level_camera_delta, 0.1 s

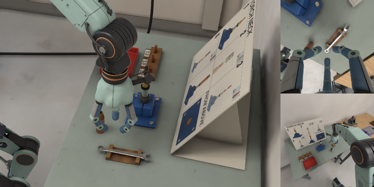R -35 814 760, -1 100 -3, -5 -3 -100, 35, tips 0 -26 146, 22 13 147, -21 13 146. Camera 907, 2 68 73, 100 -4 0

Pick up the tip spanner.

R519519473497511500501t500500500i500500500m500500500
